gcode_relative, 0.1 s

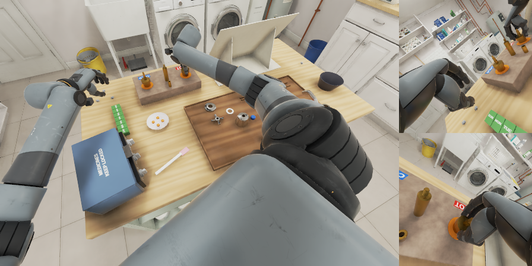R 701 -454 88, -1 0 -100, 88 -47 0, 33, tips 15 21 123, 26 70 124, 6 70 125, -13 42 57. L 745 -79 148, 33 -33 -89, -62 63 -47, 32, tips 17 -23 124, 26 -71 125, 6 -71 124, -15 -71 121. Base. Head -40 57. Camera 104 -46 588, 42 -36 -83, -65 -76 0

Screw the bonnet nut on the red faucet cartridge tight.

T1 G91 G1 X0.0 Y0.0 Z0.0 A0.0 B0.0 C1.6 S20.4
T1 M100 (thumb) -2.1 -7.7 1.1
T1 M100 (index) 0.5 3.5 0.5
T1 M100 (middle) 0.0 4.0 1.0
T1 M100 (ring) -0.1 -1.2 1.3
T2 G91 G1 X0.0 Y0.0 Z0.0 A0.0 B0.0 C0.0 S31.7
